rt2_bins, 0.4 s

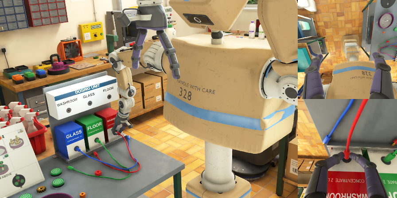R -48 -745 869, 1 -47 -88, 100 3 0, 9, tips 0 -14 145, 0 11 146. L 340 67 1463, 0 0 -100, 0 -100 0, 126, tips 0 75 146, 0 -74 147. Base. Camera 820 631 1660, -59 -73 -35, -76 65 -7

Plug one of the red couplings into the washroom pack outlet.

0 129 122 128 128 128 128 255 128 140 118 128 112 111 128 127 128 128 128 128 0 128 128 128 128 128 128 128 128 128
